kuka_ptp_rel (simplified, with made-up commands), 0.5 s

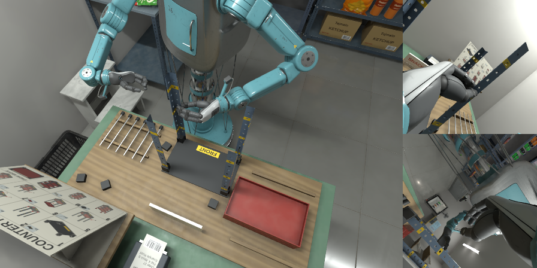R joints 53 8 -64 44 -45 99 -27, 391 51 1021, -11 99 8, -98 -10 -15, 16, tips 16 31 124, 24 62 125, 7 62 125. L joints -40 44 9 125 -140 -15 -93, 372 287 1095, 58 -81 4, -81 -58 -6, 0, tips 16 -42 124, 23 -54 125, 8 -52 127. Torso joints 417. Base. Camera 668 713 1785, -34 -37 -86, -73 69 -1

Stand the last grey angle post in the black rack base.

R: PTP_REL {A1 0.06, A2 -0.12, A3 -0.01, A4 -0.23, A5 -0.01, A6 0.07, A7 -0.05}
R: GRIP(16.5)
L: PTP_REL {A1 0.13, A2 0.05, A3 -0.35, A4 -0.35, A5 -0.02, A6 -0.34, A7 -0.08}
